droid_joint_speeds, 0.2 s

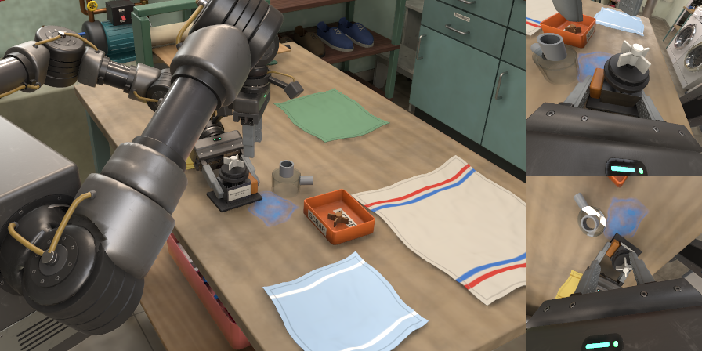R joints 123 -9 -131 69 -57 46 -131, 590 -15 124, 0 0 -100, -86 -51 0, 53. L joints 87 24 -111 76 -14 50 -117, 568 8 24, -28 -87 -41, -95 30 0, 72. Torso joints 641. Camera -175 -752 736, 62 57 -54, 68 -73 1

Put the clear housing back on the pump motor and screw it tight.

[-0.15, -0.12, -0.60, -0.57, 0.31, 0.42, -0.87, 0.52, 0.00, 0.00, 0.00, 0.00, 0.00, 0.00, 0.00, 0.43, 0.000]
